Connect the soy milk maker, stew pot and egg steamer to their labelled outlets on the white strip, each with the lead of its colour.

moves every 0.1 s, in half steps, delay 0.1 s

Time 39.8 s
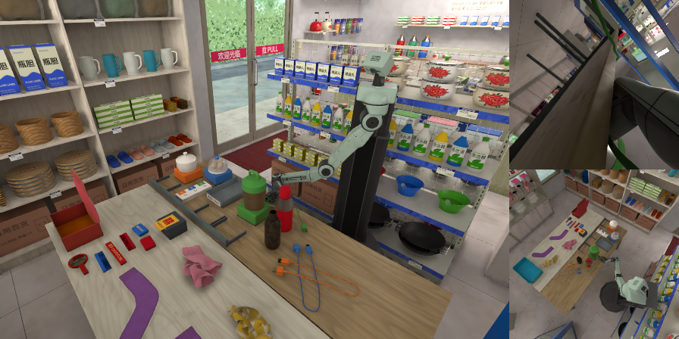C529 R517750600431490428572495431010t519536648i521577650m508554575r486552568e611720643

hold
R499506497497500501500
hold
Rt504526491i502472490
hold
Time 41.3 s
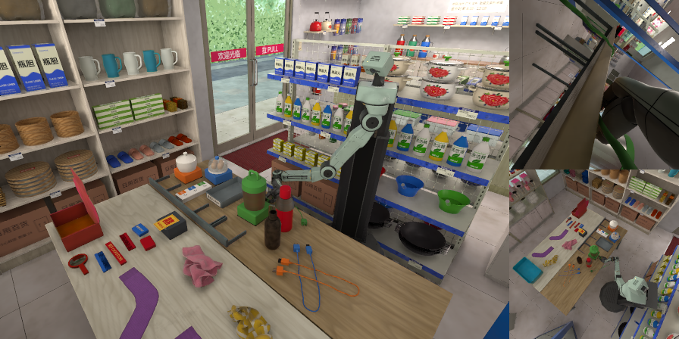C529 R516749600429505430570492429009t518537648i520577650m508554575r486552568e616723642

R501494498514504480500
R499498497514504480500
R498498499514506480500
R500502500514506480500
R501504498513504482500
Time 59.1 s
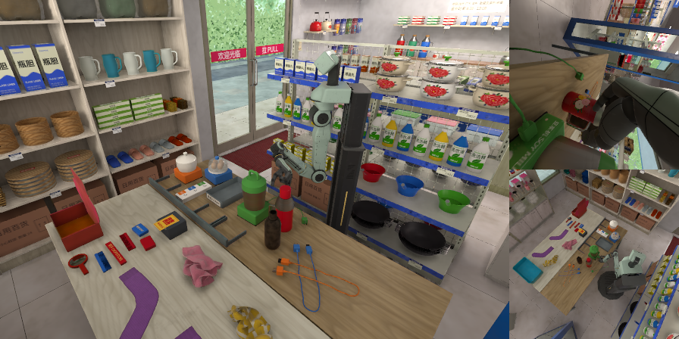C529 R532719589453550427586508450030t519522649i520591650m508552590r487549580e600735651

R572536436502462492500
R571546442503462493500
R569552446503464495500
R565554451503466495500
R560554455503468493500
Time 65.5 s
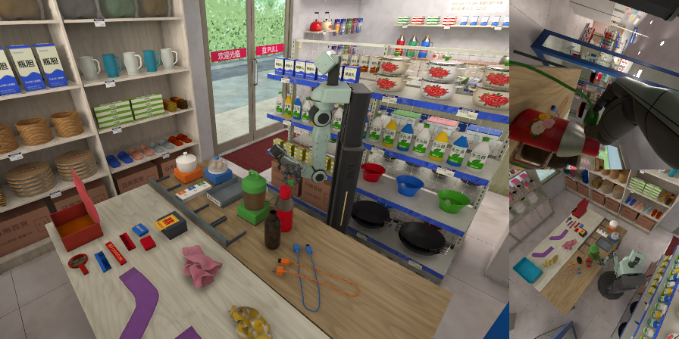C529 R546705585475532409595488470013t520534648i521579649m508554576r486551568e600735651

R441446552479532503500
R438450548478532505500
R436454547478532505500
R435456545476532504500
R437458541476530504500
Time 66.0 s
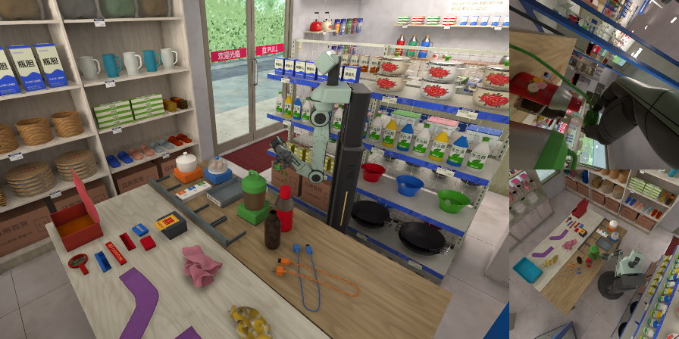C529 R529689600448513415583483447013t520534648i521579649m508554576r486551568e598735649

R436460539476530504500
R433462535473530505500
R433466531473530505500
R435468527474530503500
R434472522472530503500
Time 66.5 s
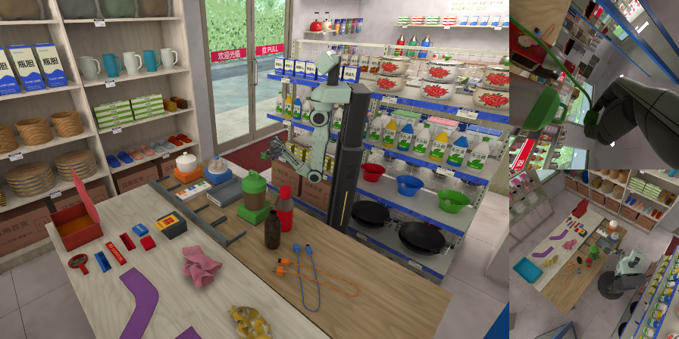C529 R510678610427492432567471432013t520534648i521579649m508554576r486551568e597735649

R432476517472530503500
R432482513475530502500
R433486511476532500500
R434490509476532500500
R434494509477532498500
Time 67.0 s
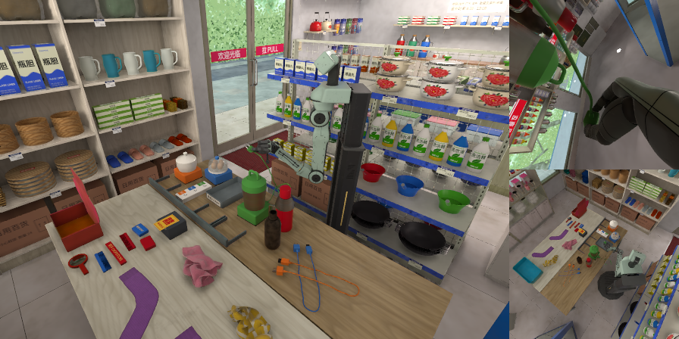C529 R491670616412478457548455425013t520534648i521579649m508554576r486551568e599735649

R435498507479534497500
R438502506481534498500t504525492r500501500
R440506505484534497500
R443506504485536493500
R446508503486536491500
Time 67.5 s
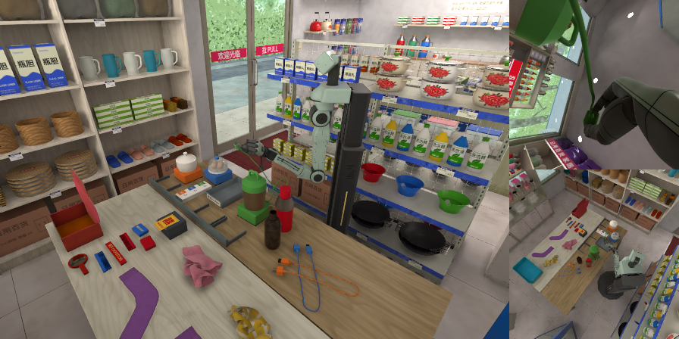C529 R473669619404475490524439424013t521534648i521579649m508554576r486551567e599735650

R447512504487536490500
R452516504491532487500
R459516503493528486500
R465516504493526486500
R467520505494524484500
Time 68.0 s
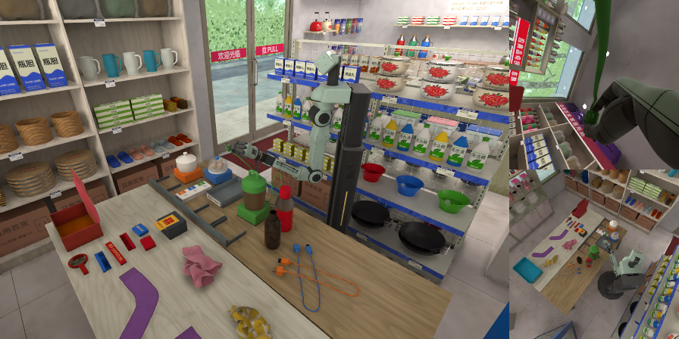C529 R459672622404485523494430429013t521534648i521579649m508554576r486552568e593735650

R466522502495522482500
R464528501494520480500
R463530503491522476500
R463534505491524472500
R463536505492522470500
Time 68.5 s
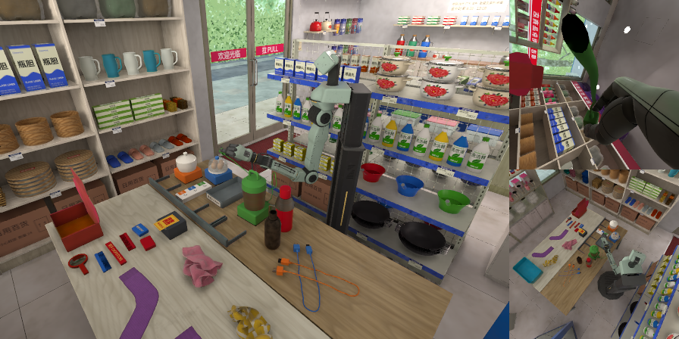C529 R449680624410504544467429438013t521534648i521579649m508554576r486552568e584734647

R464536506489520471500
R464536510488518470500
R464534510488518470500
R466532511485516471500
R468532512483516470500
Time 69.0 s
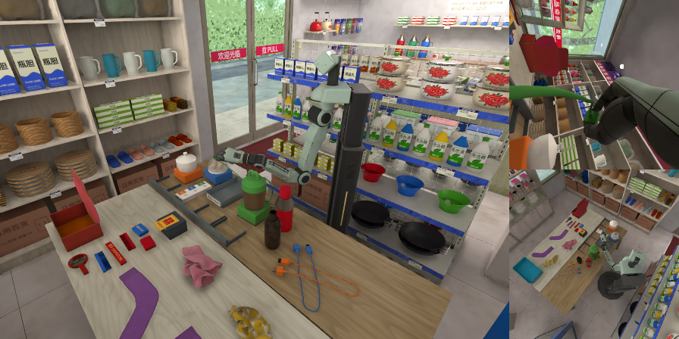C529 R440691627426533558437438454013t521534648i521579649m508554576r486552568e571732640

R470530512480516471500
R478522510481512478500
R491510505
R499502502497500497500
hold
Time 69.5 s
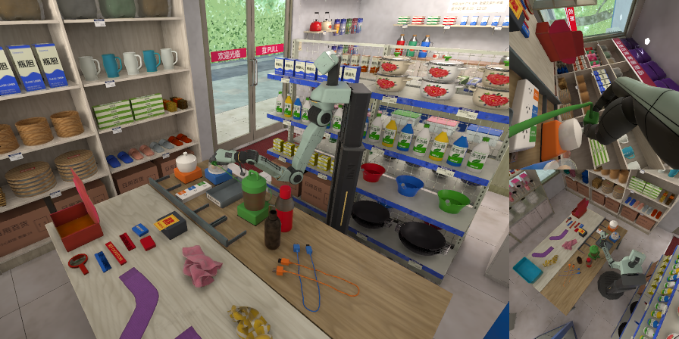C529 R434699630442556559420448471013t521534648i521579649m508554576r486552568e559727636

hold
R489510506489506490500
R477522511477512483500
R473526512472514480500
R474524512471514482500
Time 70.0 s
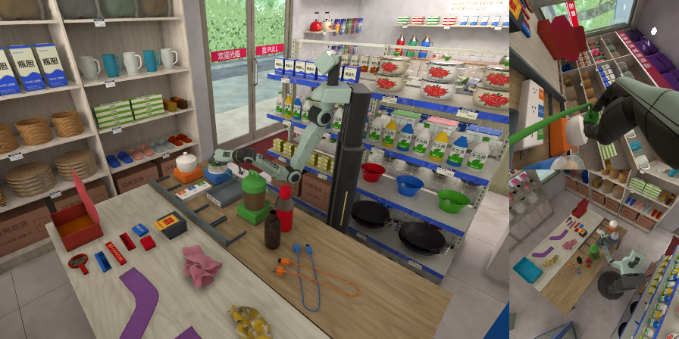C529 R432702631449565556415451479013t521534648i521579649m508554576r486552568e554725635

R479522512469512486500
R479522512467512489500
R480522510466514493500
R480522510465514495500
R482524509466514497500
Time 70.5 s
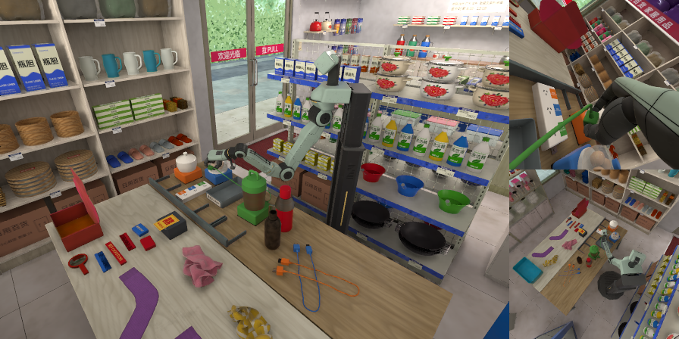C529 R426710634464585538408460504013t521534648i521579649m508554576r486552568e543720635

R482522511465514499500
R482522509467514500500
R483520512467516500500
R483520512466516502500
R483522512468516503500
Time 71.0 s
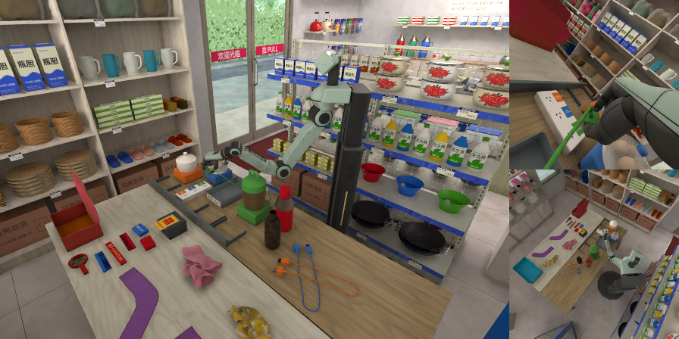C529 R421717635469594513410467529013t521534648i521579649m508554576r486552568e539718639

R486522511468516503500
R487520514468518503500
R487522514468518503500
R487522514468518503500t502525492i504475492
R487522514468518503500
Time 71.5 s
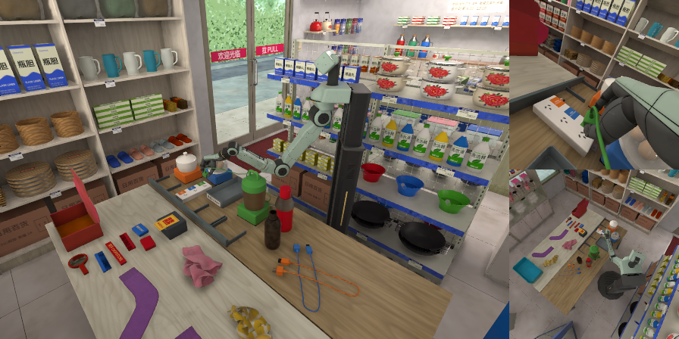C529 R416723638467593487418478553013t521534648i521579649m508554576r486552568e538718643

R488522516470518504500
R488526516470518504500
R491530515472518503500
R495538511479512501500
R497540507488508501500
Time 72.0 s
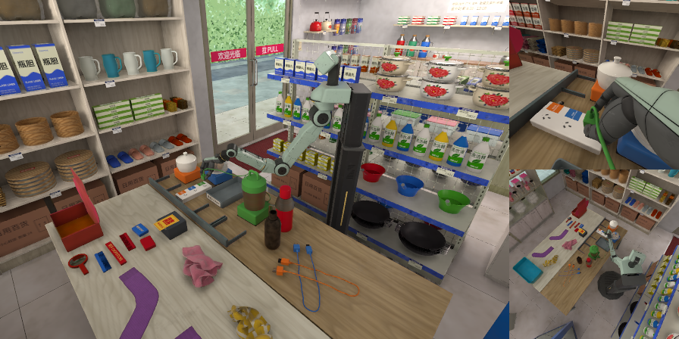C529 R413730641460586467429494570013t520534648i521579649m508554576r486552568e539719647

R498526504496504500500
R499508502
hold
hold
hold
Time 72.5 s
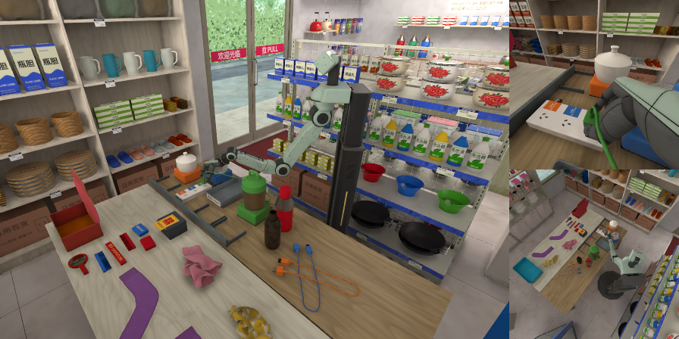C529 R412736642459584464432498573013t520534648i521579649m508554576r486552568e540720647

hold
R501504498
R500510500
R500512500498500499500
R500510500
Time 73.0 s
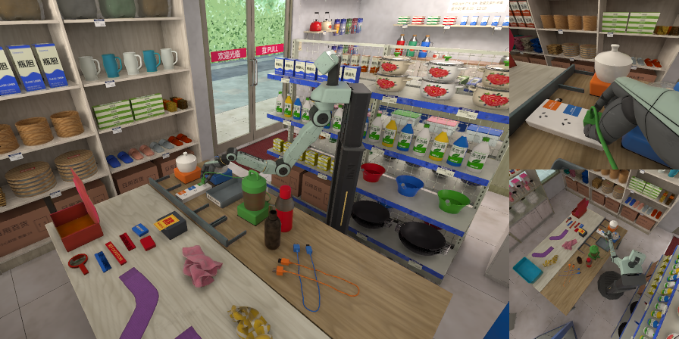C529 R412738642459584464432498573013t520534648i521579649m508554576r486552568e541720647

R500510500
R500510500500498500500
R500508500
R502508501
R502510501
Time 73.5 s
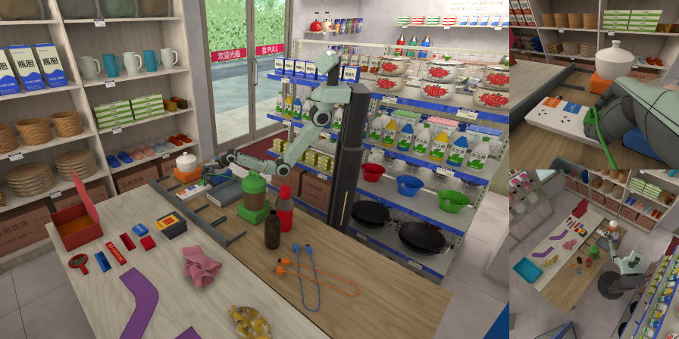C529 R412740642460583463431499572013t520534648i521579649m508554576r486552568e541720648

R500510500
R500510500
R500512500
R500514500
R500516500
